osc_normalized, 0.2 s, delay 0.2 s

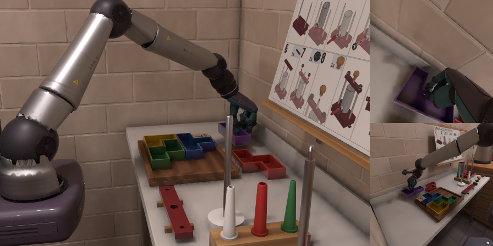R 633 341 56, -6 7 -100, 100 4 -5, 0, tips 14 38 124, 25 51 125, 1 52 124, -10 36 62, -22 41 51. Base. Camera 238 -846 457, 17 94 -29, 98 -18 0

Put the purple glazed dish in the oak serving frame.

[-0.002, 0.002, 0.009, 0.000, 0.000, 0.000, 1.00, 0.000, 0.000, 0.000, 0.000, 0.000, 0.000, 0.000, 0.000, 0.000, 0.000, 0.000, 0.000, 0.000, 0.000, 0.000, 0.000, 0.000, 0.000]
